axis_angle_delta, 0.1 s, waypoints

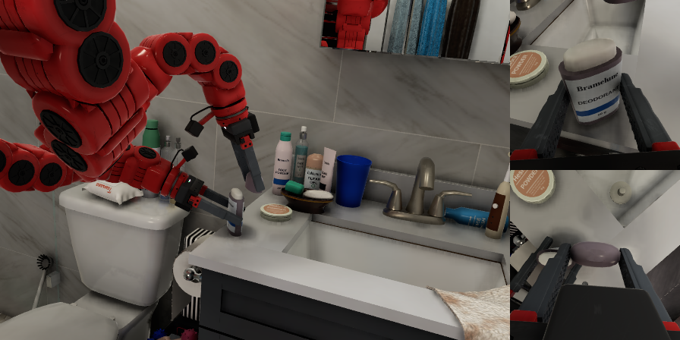R 605 -218 1024, 25 -28 -93, -72 -69 1, 54. L 636 -177 928, 28 -88 -37, -95 -30 0, 53. Camera -229 -532 1314, 90 33 -29, 37 -93 8

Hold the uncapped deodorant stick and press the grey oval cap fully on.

right position: 2.1 3.6 -0.7; rotation: 0.13 -0.08 -0.99 3.6; gripper: 4.5
left position: 0.0 -0.1 0.0; rotation: 0.96 -0.25 0.14 0.3; gripper: 4.3
